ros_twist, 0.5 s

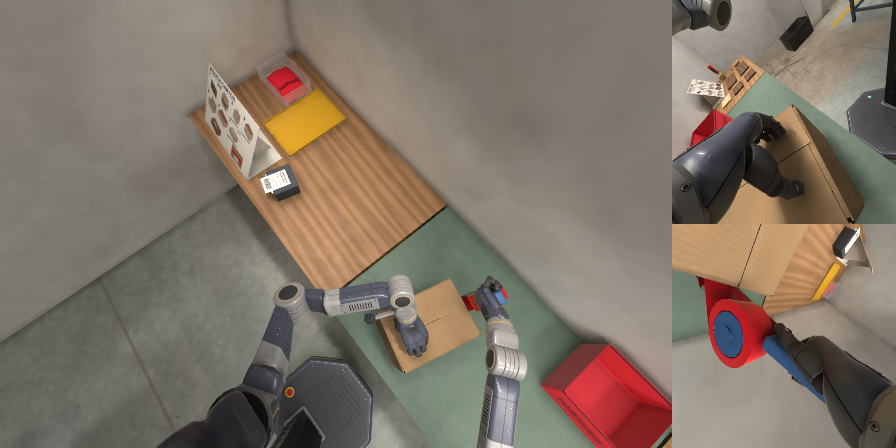R 764 22 357, 96 -1 -28, -11 90 -43, 0, tips 67 96 78, 22 50 84, 5 41 75, -12 41 70, -29 47 64. L 473 90 222, 0 -1 -100, 26 97 -1, 78, tips 15 0 124, 21 -95 125, 4 -92 125, -12 -95 122, -28 -96 107. Base. Camera 346 200 1266, 18 28 -94, 77 -63 -4

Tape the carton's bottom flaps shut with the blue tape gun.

right_twist: {linear: {x: -0.010, y: 0.002, z: 0.033}, angular: {x: 0.00, y: 0.00, z: 0.00}}
right_gripper: {position: 0.000}
right_thumb: {thumb_x: 0.000, thumb_y: 0.000, thumb_z: 0.000}
right_index: {index_x: 0.000, index_y: -0.002, index_z: -0.001}
right_middle: {middle_x: 0.000, middle_y: 0.000, middle_z: 0.000}
right_ring: {ring_x: 0.000, ring_y: 0.000, ring_z: 0.000}
right_little: {little_x: 0.000, little_y: 0.000, little_z: 0.000}
left_twist: {linear: {x: 0.000, y: 0.000, z: 0.000}, angular: {x: 0.00, y: 0.00, z: 0.00}}
left_gripper: {position: 0.085}
left_thumb: {thumb_x: 0.000, thumb_y: 0.002, thumb_z: 0.000}
left_index: {index_x: 0.000, index_y: 0.000, index_z: 0.000}
left_middle: {middle_x: 0.000, middle_y: -0.004, middle_z: 0.001}
left_ring: {ring_x: 0.000, ring_y: 0.000, ring_z: 0.000}
left_little: {little_x: 0.000, little_y: 0.000, little_z: 0.000}
cmd_vel: {linear: {x: 0.000, y: 0.000}, angular: {z: 0.000}}
